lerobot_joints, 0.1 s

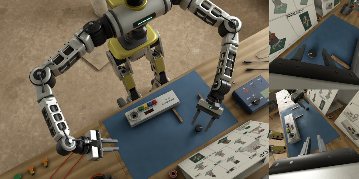R joints 98 75 -108 73 -34 70 -86, 485 -387 1011, 26 72 -64, 94 -34 0, 22. L joints 73 27 -93 73 -72 27 -37, 584 -2 901, 35 -72 -60, -90 -44 0, 56. Torso joints 432. Base. Camera 767 -363 1958, -43 17 -89, 51 86 -9
{"right_j1.pos": 97.7, "right_j2.pos": 74.7, "right_j3.pos": -108.3, "right_j4.pos": 72.9, "right_j5.pos": -34.0, "right_j6.pos": 70.4, "right_j7.pos": -86.4, "right_grip.pos": 20, "left_j1.pos": 72.8, "left_j2.pos": 27.2, "left_j3.pos": -93.1, "left_j4.pos": 73.2, "left_j5.pos": -71.9, "left_j6.pos": 26.7, "left_j7.pos": -37.1, "left_grip.pos": 51, "t1.pos": 432.2, "forward.pos": 0.0, "left.pos": 0.0, "turn_left.pos": 0.0}

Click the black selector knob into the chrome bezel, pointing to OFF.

{"right_j1.pos": 97.8, "right_j2.pos": 74.7, "right_j3.pos": -108.3, "right_j4.pos": 72.9, "right_j5.pos": -34.1, "right_j6.pos": 70.4, "right_j7.pos": -86.4, "right_grip.pos": 20, "left_j1.pos": 71.4, "left_j2.pos": 26.6, "left_j3.pos": -92.5, "left_j4.pos": 71.9, "left_j5.pos": -71.6, "left_j6.pos": 26.4, "left_j7.pos": -38.8, "left_grip.pos": 44, "t1.pos": 432.2, "forward.pos": -0.1, "left.pos": 0.0, "turn_left.pos": 0.0}
